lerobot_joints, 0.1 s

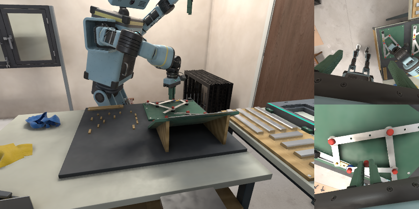R joints 102 48 -109 110 79 -71 90, 425 -236 81, 0 0 -100, -43 -90 1, 13. L joints 142 0 -87 46 -64 115 -126, 483 16 556, 0 0 -100, 0 -100 0, 110. Torso joints 483. Base. Camera 571 -1240 445, -21 90 -38, 97 23 0
{"right_j1.pos": 101.7, "right_j2.pos": 48.2, "right_j3.pos": -108.9, "right_j4.pos": 110.2, "right_j5.pos": 79.5, "right_j6.pos": -70.8, "right_j7.pos": 89.9, "right_grip.pos": 12, "left_j1.pos": 141.6, "left_j2.pos": -0.4, "left_j3.pos": -87.1, "left_j4.pos": 46.4, "left_j5.pos": -63.7, "left_j6.pos": 115.4, "left_j7.pos": -126.0, "left_grip.pos": 100, "t1.pos": 482.5, "forward.pos": 0.0, "left.pos": 0.0, "turn_left.pos": 0.0}

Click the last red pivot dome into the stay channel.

{"right_j1.pos": 101.2, "right_j2.pos": 39.1, "right_j3.pos": -106.5, "right_j4.pos": 103.5, "right_j5.pos": 81.7, "right_j6.pos": -72.3, "right_j7.pos": 98.5, "right_grip.pos": 0, "left_j1.pos": 141.7, "left_j2.pos": -0.4, "left_j3.pos": -87.0, "left_j4.pos": 46.5, "left_j5.pos": -63.7, "left_j6.pos": 115.5, "left_j7.pos": -126.0, "left_grip.pos": 100, "t1.pos": 482.0, "forward.pos": 0.0, "left.pos": 0.2, "turn_left.pos": 0.0}
